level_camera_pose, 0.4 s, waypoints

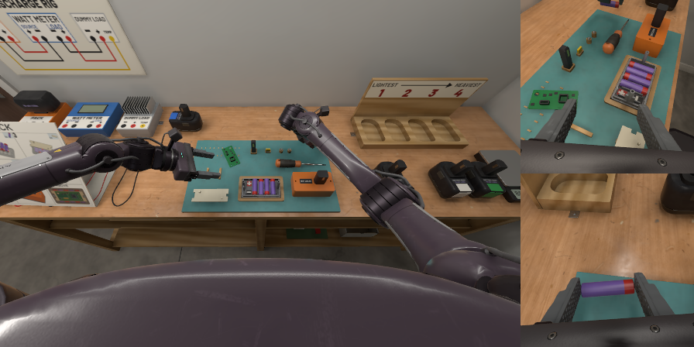R 245 570 503, 70 70 15, 20 0 -98, 64. L -153 508 346, 74 61 27, 35 0 -94, 73. Base. Head 0 58. Camera 1529, 0 85 53, 100 0 0
R561642376570570515520500402064 L462627336574561527535500406073 B500500500 E500500

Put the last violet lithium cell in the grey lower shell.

R550641370555573541561499421058 E499500
